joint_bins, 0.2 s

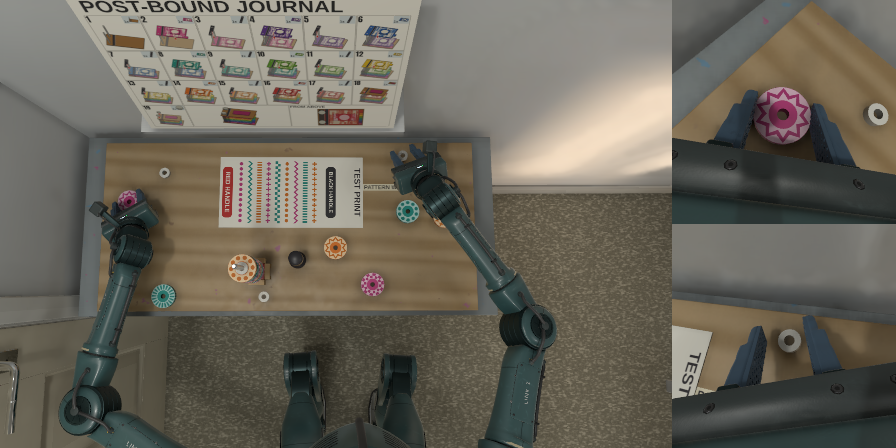R joints 73 23 -72 62 56 -49 -158, 725 -121 47, 67 25 -70, 34 -94 -1, 37. L joints 70 64 -77 78 44 -52 -121, 621 522 34, 63 35 -70, 49 -87 0, 51. Torso joints 253. Base. Camera 411 47 1185, 13 -1 -99, -1 -100 1

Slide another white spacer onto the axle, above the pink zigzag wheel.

128 128 128 128 128 128 128 87 136 134 132 140 135 116 120 96 128 128 128 128
